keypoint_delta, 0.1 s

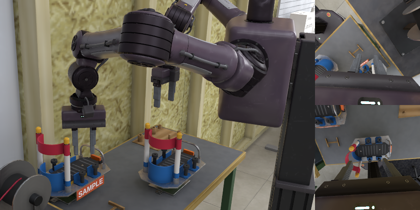R 47 439 1259, 0 100 -1, 55 0 84, 80. L -173 482 945, 0 100 0, -98 0 -22, 32. Base. Camera 760, 2 34 94, 100 -5 0

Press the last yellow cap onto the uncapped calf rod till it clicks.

R497498503500500502500499502 L499500499501501500501501500 B500500500
